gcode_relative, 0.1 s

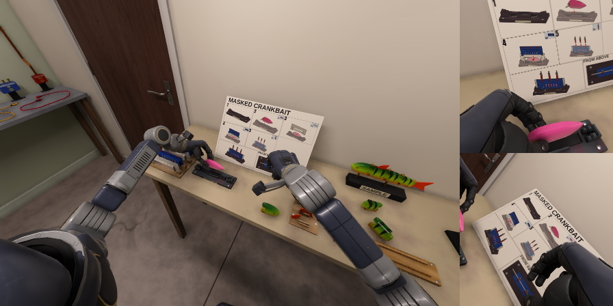R 537 -18 167, 40 6 -91, 84 36 40, 18, tips 15 30 125, 24 63 125, 6 63 125, -10 40 66, -21 39 59. L 596 247 84, -10 -50 -86, -99 14 3, 12, tips 15 -32 124, 24 -60 126, 6 -59 125, -11 -43 56, -22 -42 51. Base. Camera 115 23 613, 71 19 -68, 26 -97 0

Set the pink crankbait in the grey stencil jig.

T1 G91 G1 X0.9 Y5.2 Z-1.0 A0.9 B1.0 C-5.6 S18.2
T2 G91 G1 X0.0 Y0.0 Z0.0 A0.0 B0.0 C0.0 S0.0
